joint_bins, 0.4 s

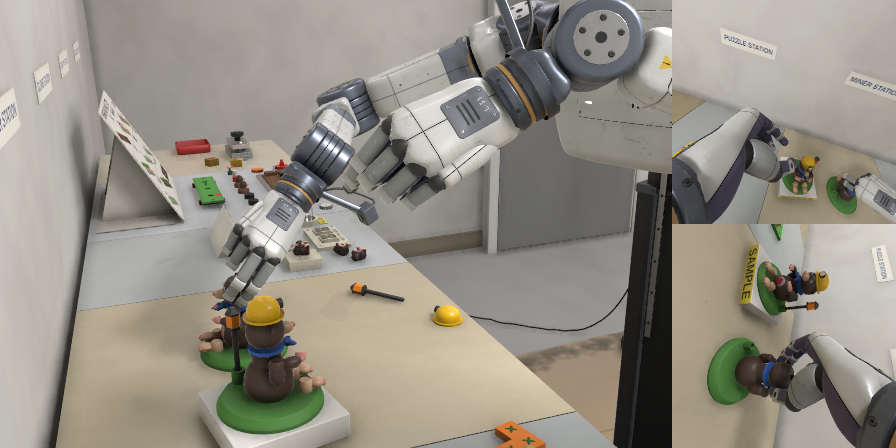R joints 59 48 -71 100 29 -54 3, 653 -234 95, 44 -43 -79, 69 72 -1, 36, tips 15 21 124, 24 71 125, 7 72 125, -11 43 56, -22 42 51. L joints 70 39 -56 97 60 -54 80, 669 72 310, 14 -75 -64, -98 -18 0, 11, tips 15 -28 125, 15 -66 125, 6 -44 74, -10 -40 66, -22 -39 59. Torso joints 674. Base. Camera 1062 562 470, -56 -77 -31, -80 60 -4

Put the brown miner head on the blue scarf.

128 128 128 128 128 128 128 128 126 108 131 129 140 129 128 141 130 128 127 129 128 127 129 128 128 128 128 128 128 128 29 128 128 128 128 128 128 128 128 128 128 128 128 128 128 128 128 128 128 128
